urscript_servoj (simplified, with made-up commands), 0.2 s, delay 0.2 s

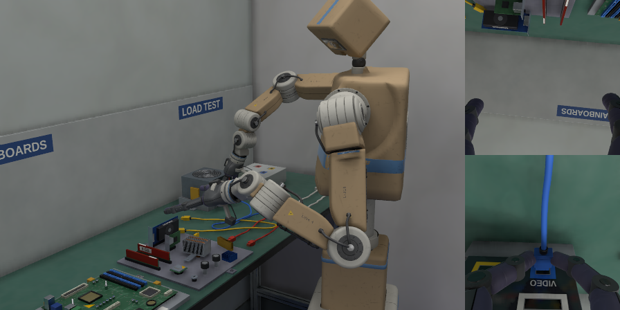R joints 91 23 -124 81 -50 -16 74, 519 -263 67, 38 -9 -92, 25 97 1, 13, tips 0 -15 145, 0 16 146. L joints -13 19 17 136 -45 -35 -37, 429 268 232, 90 -30 -30, 27 95 -14, 126, tips 0 75 146, 0 -74 147. Torso joints 578. Base. Camera -122 1465 689, 32 -91 -25, -95 -33 -2
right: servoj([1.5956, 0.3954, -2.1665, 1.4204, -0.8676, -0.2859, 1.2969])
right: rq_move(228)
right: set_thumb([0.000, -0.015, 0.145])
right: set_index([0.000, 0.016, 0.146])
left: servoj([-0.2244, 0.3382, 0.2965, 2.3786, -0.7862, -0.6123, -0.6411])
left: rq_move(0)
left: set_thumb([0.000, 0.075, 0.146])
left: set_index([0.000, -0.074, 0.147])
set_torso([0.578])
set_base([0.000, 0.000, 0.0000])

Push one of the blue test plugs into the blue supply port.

right: servoj([1.5879, 0.3840, -2.1664, 1.3671, -0.8556, -0.2602, 1.2661])
right: rq_move(255)
right: set_thumb([0.000, 0.013, 0.128])
right: set_index([0.000, -0.026, 0.119])
